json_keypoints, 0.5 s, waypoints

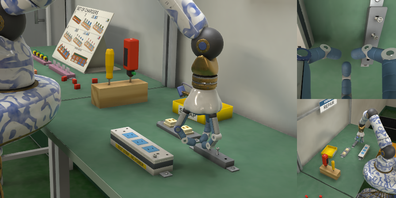R 242 -483 51, 0 1 -100, 58 -82 0, 20, tips 0 -18 133, 16 9 133, -15 9 133. Base. Camera -674 -937 467, 80 53 -28, 56 -83 3
{"arm": {"points": [241.4, -483.8, 171.4, 230.0, -466.8, 51.5, 253.1, -499.3, 51.3], "thumb": [0.0, -18.4, 132.7], "index": [15.5, 8.5, 133.1], "middle": [-15.3, 8.8, 132.7]}, "base": [0.0, 0.0, 0.000]}

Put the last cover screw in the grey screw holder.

{"arm": {"points": [136.0, -423.8, 176.5, 124.4, -406.4, 56.7, 147.3, -438.6, 56.4], "thumb": [0.0, -18.3, 132.8], "index": [15.6, 8.7, 133.0], "middle": [-15.3, 8.2, 132.7]}, "base": [0.0, 0.1, 0.000]}
